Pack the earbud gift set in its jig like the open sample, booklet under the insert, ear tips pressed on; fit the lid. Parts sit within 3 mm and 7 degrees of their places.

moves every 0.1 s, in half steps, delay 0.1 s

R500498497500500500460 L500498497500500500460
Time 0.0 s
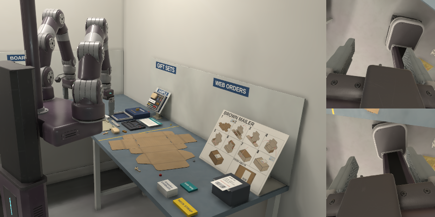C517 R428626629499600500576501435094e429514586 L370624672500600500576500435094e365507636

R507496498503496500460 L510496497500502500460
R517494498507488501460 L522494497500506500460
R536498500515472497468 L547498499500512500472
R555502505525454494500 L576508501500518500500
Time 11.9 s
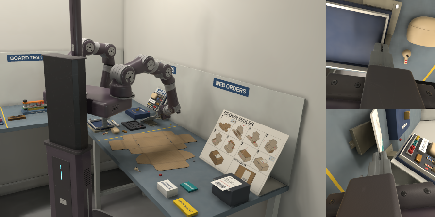C517 R496665746454550574474413543002e503575680 L411680715500600502553501415002e415553720

L500502500
L500500500500500500500
hold
hold
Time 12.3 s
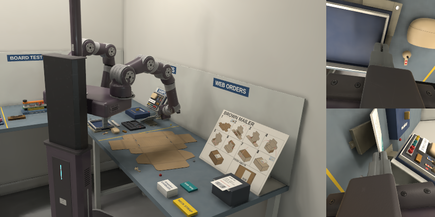C517 R496665746455550574474413543002e503575680 L411681716499600501553501415002e415553720

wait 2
R498486499 L498500499500500500510
R497474498 L498498499
R491470495500502497500 L498486499
R481470495498502493500 L496472499
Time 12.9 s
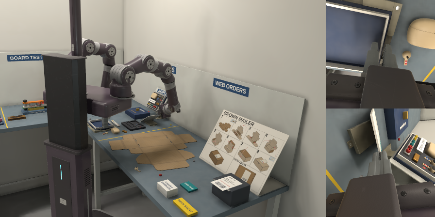C517 R496663746455550574474413543002e503572680 L411681716499600501553501415012e415553720

R453464488496502489500 L490468500
R427458480494504488500 L478468503
R404462472493504487500 L451464510
R393468471494502485500 L424458519500498500518
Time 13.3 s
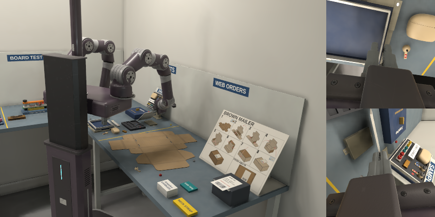C517 R488656744461555574469417546002e496559681 L409674716499600501553501415012e412547719

R386474470496502486500 L404460524500490500500
R386480470497504490500 L394466523500480500500
R386484470499504492500 L388472518502460501500
R387488469501502493500 L386478512500442503500
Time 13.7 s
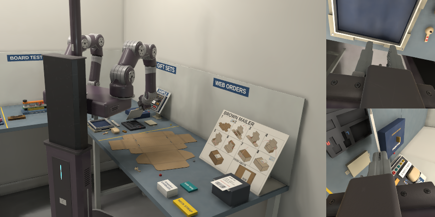C517 R465650737470562573462422551002e477547683 L390666721500600501559500419030e392539727

R387492469504500495500 L385482500499428502500
R387494469504500501500 L386484489499422502500
R385498468501498508500 L387488479500420503500
R387502466497494513500 L387492469500420503500
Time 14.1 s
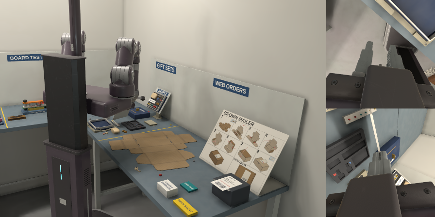C517 R440649731474562574460424550002e456544684 L366662722501600500590499457030e365535729

R392508468493490518500 L390498461502420501500
R419510474492490517500 L413500464500436503500
R462504487 L458500479499466502500
R494500495
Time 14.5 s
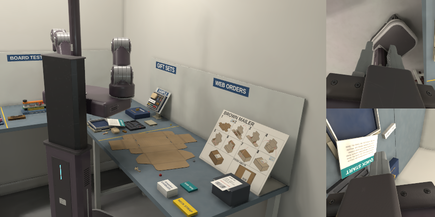C517 R418650725464562570465422551000e440546683 L343662715501600501600499510030e339534721

Le495502519
hold
hold
Le497504510
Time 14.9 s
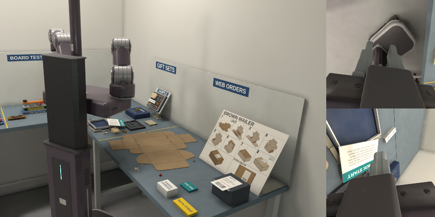C517 R418651724463562569465422551000e440546683 L342662715500600500599500514030e338534721

hold
hold
R511506496500504503522
R521516493501508506500
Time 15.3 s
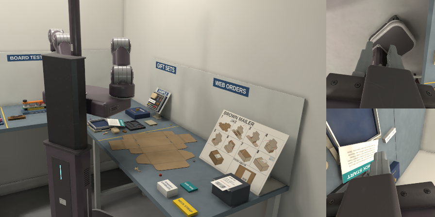C517 R417651725463562569465422551000e440546683 L342662715500600500599500514030e337534722

R535530492503514510500
R546538490503518512500
R551544487503520512500
R553544488504520514500
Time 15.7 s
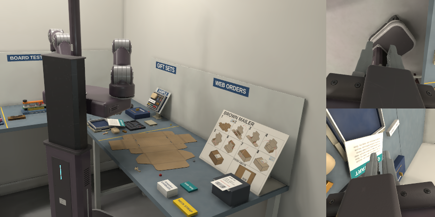C517 R424657723465559573475419553023e444554685 L342662715500600500599500514030e337535722

R553544488504520514500
R551542487503520512500
R540532488503516510500
R526522490502512507500
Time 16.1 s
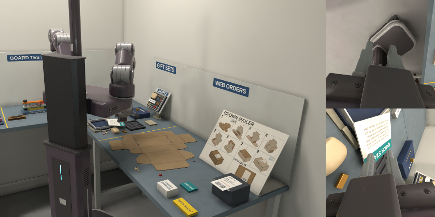C517 R435666721471554579492416554022e453568686 L342662715500600500599500514030e337535722

R512510494
R504502498
hold
hold
